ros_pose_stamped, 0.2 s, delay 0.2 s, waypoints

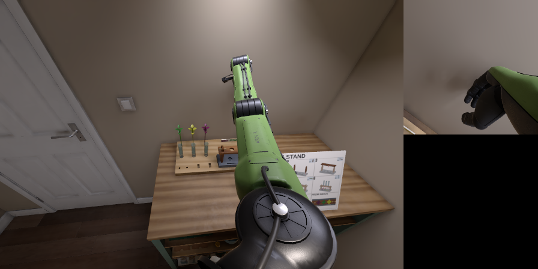R 461 -795 397, -25 -31 -92, 72 -69 4, 17, tips 15 30 125, 23 63 125, 6 62 125, -10 40 66. Base. Head -49 40. Camera 106 -64 751, 51 -57 -64, -75 -66 0
pose: {position: {x: 0.4610, y: -0.7951, z: 0.3968}, orientation: {x: 0.901, y: 0.381, z: -0.180, w: 0.097}}
gripper: {position: 0.0172}
thumb: {thumb_x: 0.0149, thumb_y: 0.0303, thumb_z: 0.1246}
index: {index_x: 0.0234, index_y: 0.0625, index_z: 0.1254}
middle: {middle_x: 0.0063, middle_y: 0.0625, middle_z: 0.1254}
ring: {ring_x: -0.0101, ring_y: 0.0401, ring_z: 0.0661}
base: {forward: 0.0000, left: 0.0000, turn_left: 0.000}
head: {pan: -0.849, tilt: 0.701}

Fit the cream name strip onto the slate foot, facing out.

pose: {position: {x: 0.4618, y: -0.7948, z: 0.3865}, orientation: {x: 0.901, y: 0.379, z: -0.187, w: 0.098}}
gripper: {position: 0.0173}
thumb: {thumb_x: 0.0149, thumb_y: 0.0303, thumb_z: 0.1243}
middle: {middle_x: 0.0063, middle_y: 0.0624, middle_z: 0.1253}
ring: {ring_x: -0.0100, ring_y: 0.0401, ring_z: 0.0662}
base: {forward: 0.0000, left: 0.0000, turn_left: -0.001}
